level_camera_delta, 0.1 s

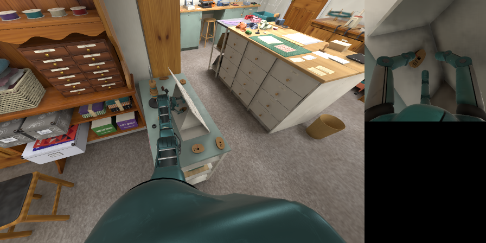R -10 623 627, 62 65 43, 76 -38 -52, 50, tips 0 -33 153, 28 16 152, -29 16 152. Base. Head -24 52. Camera 1462, 0 79 61, 100 0 0

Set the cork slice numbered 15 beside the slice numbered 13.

R502504500501497499501t500500500i500500500m500500500 B500500500
